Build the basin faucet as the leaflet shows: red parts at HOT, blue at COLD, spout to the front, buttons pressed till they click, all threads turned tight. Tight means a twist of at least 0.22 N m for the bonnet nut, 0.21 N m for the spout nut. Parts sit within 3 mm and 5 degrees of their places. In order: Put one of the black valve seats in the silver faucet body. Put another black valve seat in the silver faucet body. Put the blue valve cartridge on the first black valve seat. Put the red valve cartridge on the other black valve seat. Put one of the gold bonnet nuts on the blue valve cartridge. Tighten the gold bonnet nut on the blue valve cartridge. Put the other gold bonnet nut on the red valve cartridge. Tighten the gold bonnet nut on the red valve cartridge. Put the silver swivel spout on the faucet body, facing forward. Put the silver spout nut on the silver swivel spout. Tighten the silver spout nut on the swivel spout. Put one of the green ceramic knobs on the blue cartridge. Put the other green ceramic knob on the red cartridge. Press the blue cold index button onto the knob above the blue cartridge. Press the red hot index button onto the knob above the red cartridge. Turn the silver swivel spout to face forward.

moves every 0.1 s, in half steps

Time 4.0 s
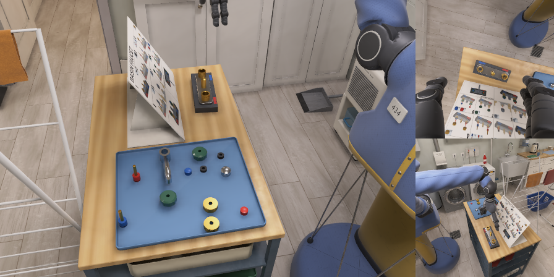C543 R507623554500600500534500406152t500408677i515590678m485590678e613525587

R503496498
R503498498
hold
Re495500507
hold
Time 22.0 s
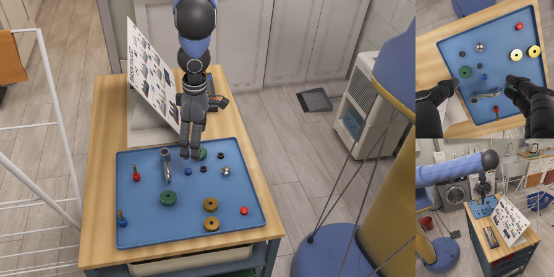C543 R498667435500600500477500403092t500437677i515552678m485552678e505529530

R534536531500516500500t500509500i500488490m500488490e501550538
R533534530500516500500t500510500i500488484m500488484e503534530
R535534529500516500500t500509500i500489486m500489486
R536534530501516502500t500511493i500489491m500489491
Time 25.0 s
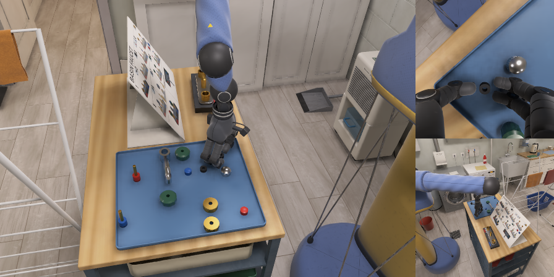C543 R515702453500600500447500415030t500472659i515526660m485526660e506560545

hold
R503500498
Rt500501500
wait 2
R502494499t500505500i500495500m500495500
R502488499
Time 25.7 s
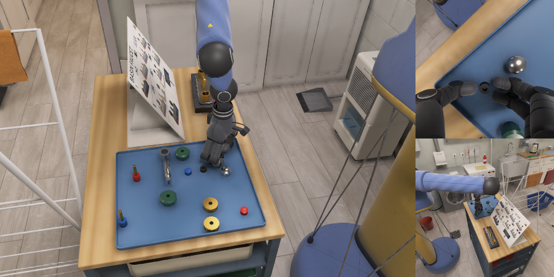C543 R515701453500600500447500415026t500475659i515524660m485524660e506560545

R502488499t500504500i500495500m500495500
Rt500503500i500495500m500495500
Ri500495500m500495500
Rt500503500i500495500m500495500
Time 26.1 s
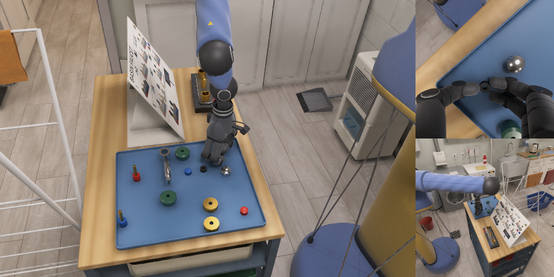C543 R515700453500600500447500415016t500479659i515518660m485518660e506559545

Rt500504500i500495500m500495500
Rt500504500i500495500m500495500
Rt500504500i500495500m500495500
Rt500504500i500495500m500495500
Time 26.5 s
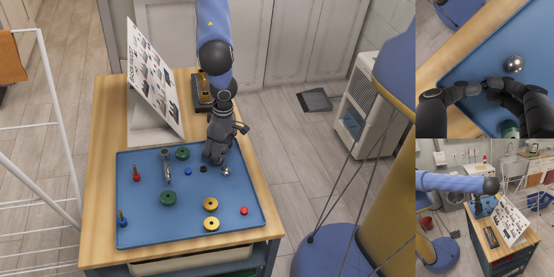C543 R515700453500600500447500415008t500482659i515513660m485513661e506559545

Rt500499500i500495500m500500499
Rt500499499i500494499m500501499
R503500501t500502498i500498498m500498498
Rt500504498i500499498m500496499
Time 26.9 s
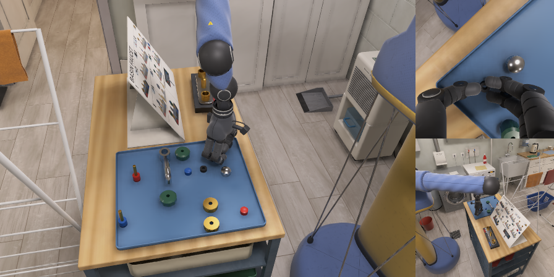C543 R515700453500600500447500415007t500482659i515510660m485514660e506559545

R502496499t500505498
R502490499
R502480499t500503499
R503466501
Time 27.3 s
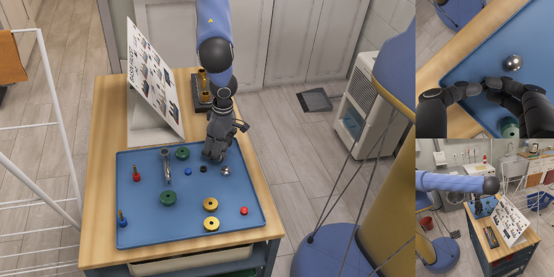C543 R515697453500600500447500415006t500483659i515510659m485514661e507558546

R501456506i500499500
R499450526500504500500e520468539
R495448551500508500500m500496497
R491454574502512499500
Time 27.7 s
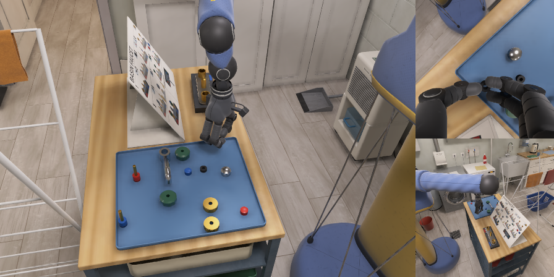C543 R514687462500600499443499418006t500483659i515510660m485514661e511552554

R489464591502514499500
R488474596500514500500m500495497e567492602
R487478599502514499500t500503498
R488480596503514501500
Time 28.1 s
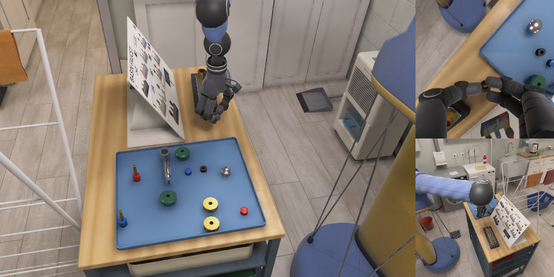C543 R511682483500600499435500424006t500483659i515510660m485514661e526550576

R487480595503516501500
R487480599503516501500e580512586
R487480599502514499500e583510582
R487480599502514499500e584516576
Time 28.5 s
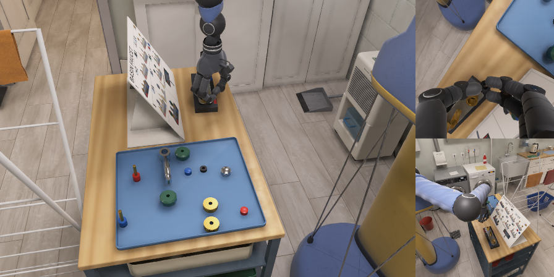C543 R508678505501600499427500432006t500483659i515510660m485514661e544552596

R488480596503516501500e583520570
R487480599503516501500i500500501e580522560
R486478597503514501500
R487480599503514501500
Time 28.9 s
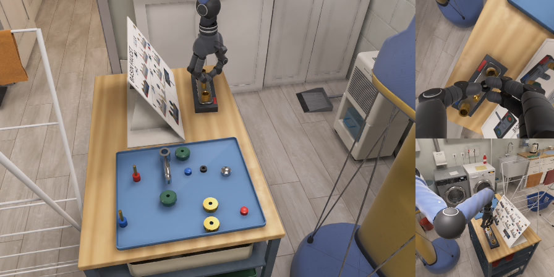C543 R505674528500600499419500441006t500483659i515510660m485514661e562556610

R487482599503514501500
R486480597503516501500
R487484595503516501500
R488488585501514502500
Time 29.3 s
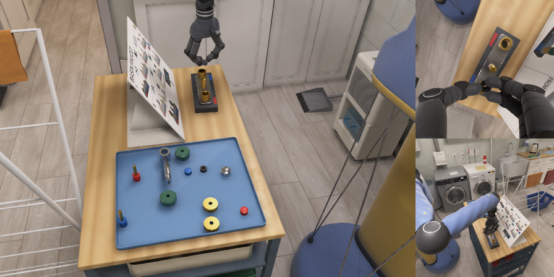C543 R501671549500600499413500451006t500483659i515510660m485514661e578562618

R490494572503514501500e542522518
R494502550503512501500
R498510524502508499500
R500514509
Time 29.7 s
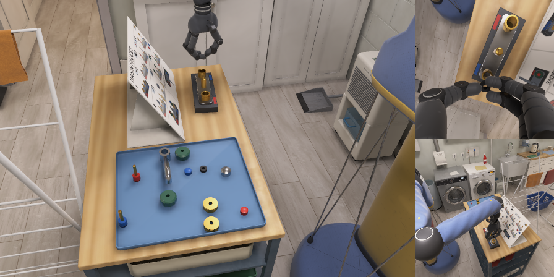C543 R500673559501600499410500457006t500483659i515510660m485514661e584565621

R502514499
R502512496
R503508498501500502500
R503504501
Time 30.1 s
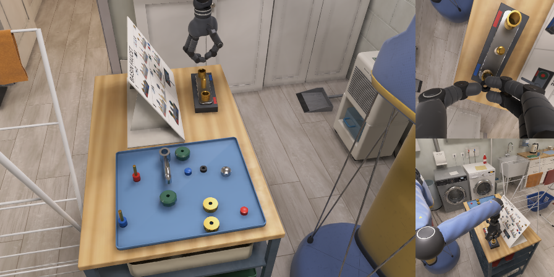C543 R500676559500600500410500457006t500483659i515510660m485514661e584565621

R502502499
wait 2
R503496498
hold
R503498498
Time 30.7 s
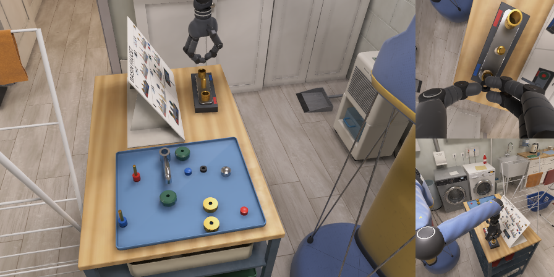C543 R500676559500600500410500457006t500483659i515510660m485514661e584565620

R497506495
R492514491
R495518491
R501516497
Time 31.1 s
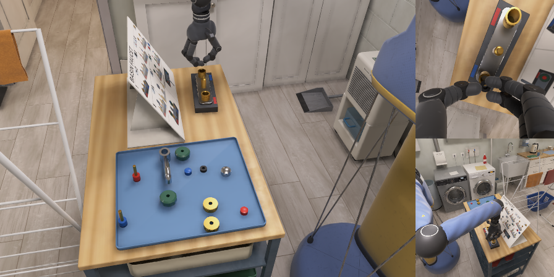C543 R498680558500600500410500457006t500483659i515510660m485514661e581565619

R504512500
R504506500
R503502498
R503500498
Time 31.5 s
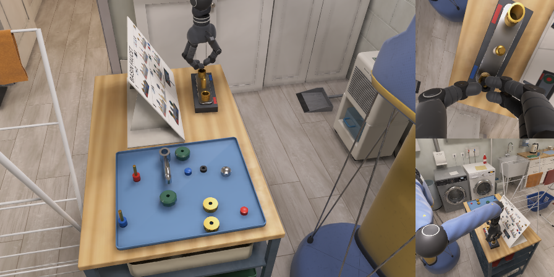C543 R499682558500600500410500457006t500483659i515510660m485514661e581565619

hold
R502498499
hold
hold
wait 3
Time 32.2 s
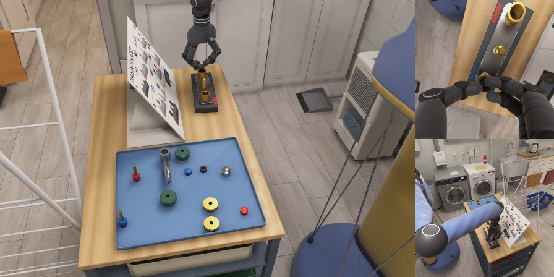C543 R499682558500600500410500457006t500483659i515510660m485514661e581565619

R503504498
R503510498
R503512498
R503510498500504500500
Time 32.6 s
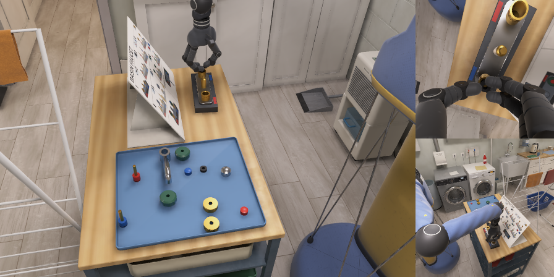C543 R499685558500600500409500458006t500483659i515510660m485514661e580565619

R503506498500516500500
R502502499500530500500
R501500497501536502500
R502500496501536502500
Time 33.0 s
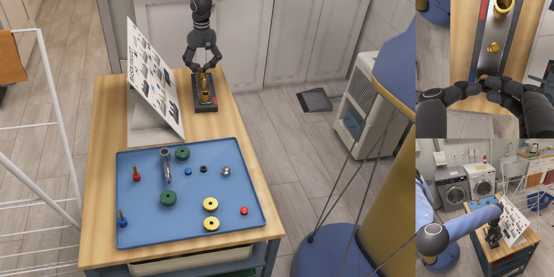C543 R499686558500600500402500479006t500483659i515510660m485514661e579565619

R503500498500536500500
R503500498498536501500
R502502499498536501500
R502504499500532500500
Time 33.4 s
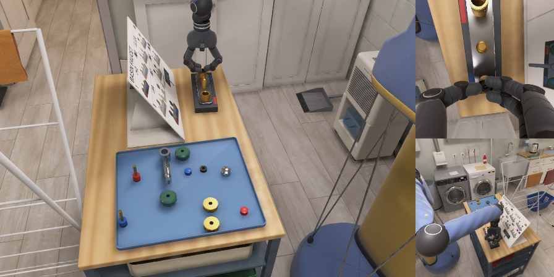C543 R499688558500600500400500506006t500483659i515510660m485514661e579565619

R502502499500520500500
hold
hold
Rt500502500m500496498
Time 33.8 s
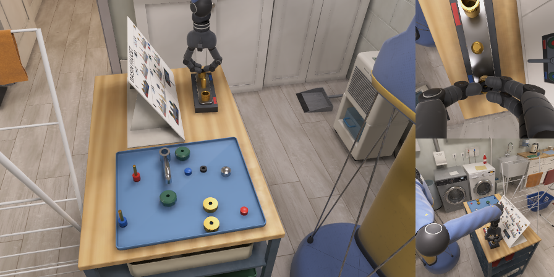C543 R499688558500600500401500512006t500483659i515510660m485514660e579565619

Rt500501500m500498499
Rt500499500i500501500m500501500
Rt500497500i500502500m500502500
Rt500496500i500504500m500504500
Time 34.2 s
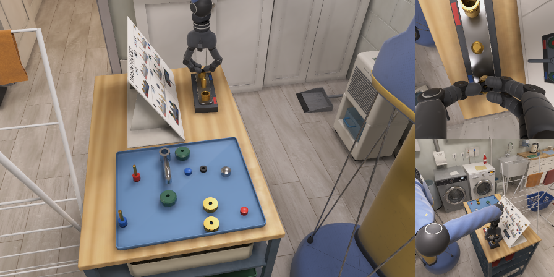C543 R499688558500600499401500512008t500482658i515510660m485514660e579565619

Rt500495500i500506500m500505500
Rt500493501i500512500m500508500
R503498498t500493501i500512500m500507500
Ri500511500m500506501
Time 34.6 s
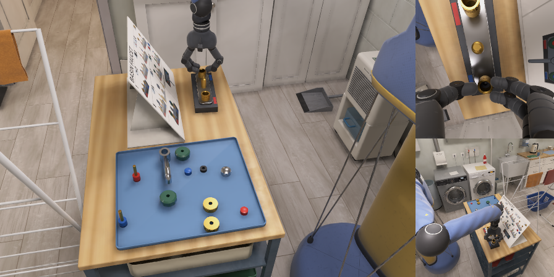C543 R499688558500600499401500512024t500474659i515522660m485521659e579565619

Rt500501500m500504501
Rt500503500i500500501
Rt500504500i500496501
Ri500496500m500499500
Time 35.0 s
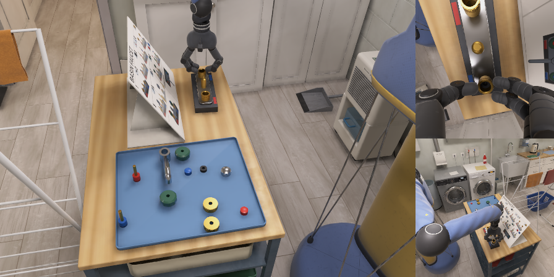C543 R499688558500600500401500512025t500476659i515524660m485524660e579565619

Rm500497500
hold
R503494498t500496500i500504500m500503500
R503478498
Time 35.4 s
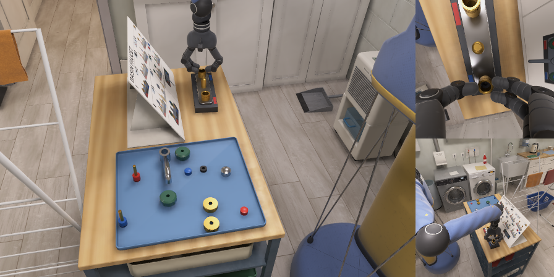C543 R499687557500600500401500512025t500476659i515523660m485523660e579565619

R503460494
R505454472t500498500
R504458445
R502476418502492499500
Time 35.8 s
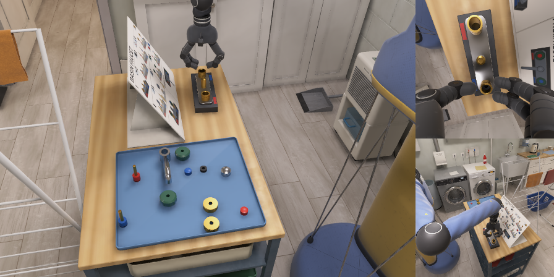C543 R499679549500600500401500511030t500473659i515526660m485526660e578564618

R504494401502482499500
R505502399500476500500
R507504399500470500500
R507506399500468500500
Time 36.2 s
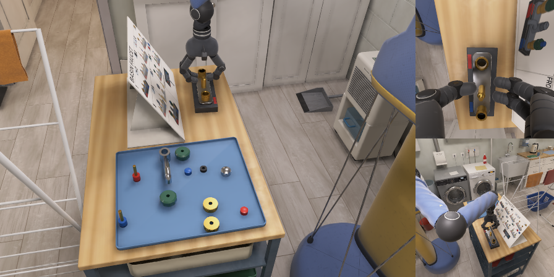C543 R499680527500600501400500491030t500473659i515526660m485526660e562561610

R506506398497468499500
R506506398497468499500
R506506398500466500500
R505506399500468500500
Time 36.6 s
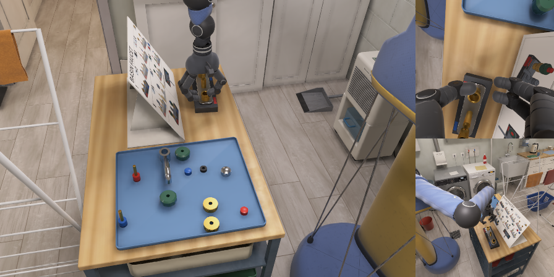C543 R500682505500600501406500466030t500473659i515526660m485526660e545561597

R505506399497468499500
R506506398497468499500
R506506400498468501500
R506506400500468500500
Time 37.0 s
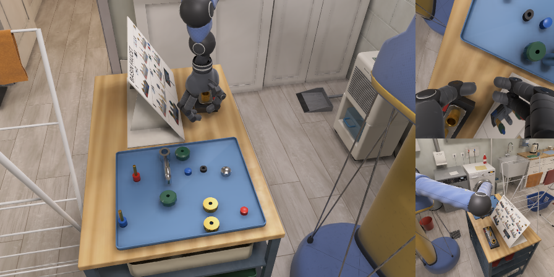C543 R500684485500600500415500447030t500473659i515526660m485526660e529562581

R507506399500468500500
R506506398498468501500
R506506398498468501500
R505506399500468500500
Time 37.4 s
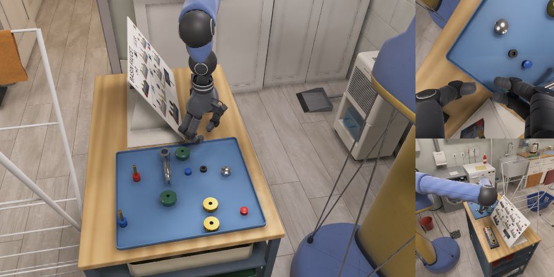C543 R501686460500600501433500426030t500473659i515526660m485526660e515564562

R506506400500468500500
R506504409498468501500
R505504424498468501500
R506502446498474501500
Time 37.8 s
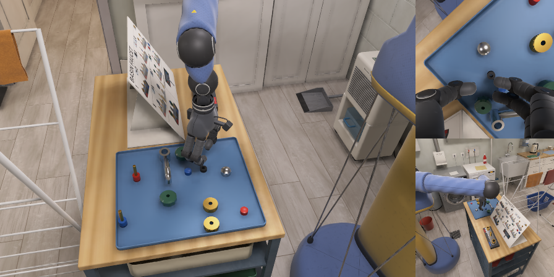C543 R502688442500600501453501412030t500473659i515526660m485526660e506566543

R505500465498482501500
R502498483
R502498495500498500500
Re490410471
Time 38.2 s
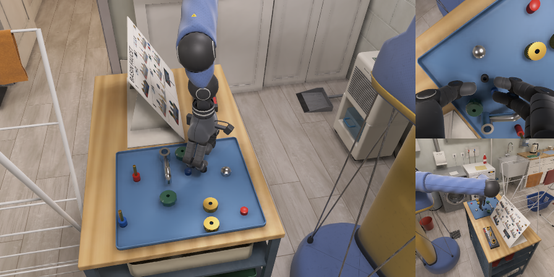C543 R502689439500600500458500409030t500473659i515526660m485526660e504567539

hold
hold
hold
R509516500
